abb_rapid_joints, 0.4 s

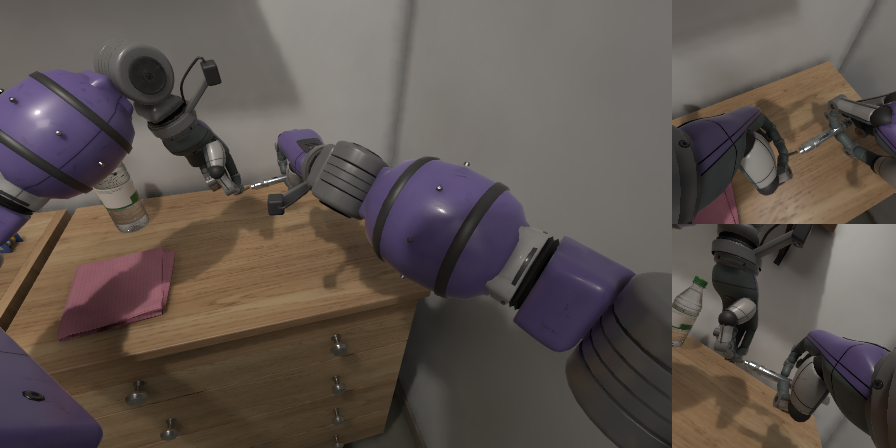R joints 107 -14 -85 65 -152 30 -126, 551 357 155, 28 49 -83, 52 65 56, 1, tips 18 34 107, 20 55 109, 6 45 62, -10 43 56. L joints 55 67 -1 98 73 -95 61, 484 411 136, -9 -55 -83, -68 -58 46, 0, tips 17 -39 106, 20 -51 108, 6 -44 68, -10 -42 59. Torso joints 365. Camera 179 43 454, 66 39 -64, 51 -86 0
T_ROB_R: MoveAbsJ [107.2,-13.8,-85.5,64.8,-152.2,29.8,-125.7], vmax, fine, tool0;
T_ROB_R: g_MoveTo 1.1;
T_ROB_R: Set_thumb [18.3,34.0,106.6];
T_ROB_R: Set_index [20.1,55.3,108.5];
T_ROB_R: Set_middle [6.2,44.8,62.1];
T_ROB_R: Set_ring [-10.0,43.0,55.8];
T_ROB_L: MoveAbsJ [54.8,66.9,-1.2,97.8,72.9,-95.1,61.0], vmax, fine, tool0;
T_ROB_L: g_MoveTo 0.0;
T_ROB_L: Set_thumb [17.4,-39.3,106.0];
T_ROB_L: Set_index [20.0,-50.7,108.0];
T_ROB_L: Set_middle [6.3,-44.1,67.6];
T_ROB_L: Set_ring [-10.2,-41.6,59.4];
Set_torso [364.6];

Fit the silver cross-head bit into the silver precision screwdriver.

T_ROB_R: MoveAbsJ [107.3,-13.8,-85.5,64.9,-152.2,29.9,-125.7], vmax, fine, tool0;
T_ROB_R: g_MoveTo 0.2;
T_ROB_R: Set_thumb [19.0,42.0,103.1];
T_ROB_R: Set_index [20.7,46.0,102.2];
T_ROB_R: Set_middle [6.2,44.8,62.0];
T_ROB_R: Set_ring [-10.0,42.9,55.6];
T_ROB_L: MoveAbsJ [53.3,67.1,-0.1,99.2,72.5,-94.1,61.4], vmax, fine, tool0;
T_ROB_L: Set_thumb [19.6,-43.5,104.0];
T_ROB_L: Set_index [20.4,-46.5,105.1];
T_ROB_L: Set_ring [-10.2,-41.8,59.0];
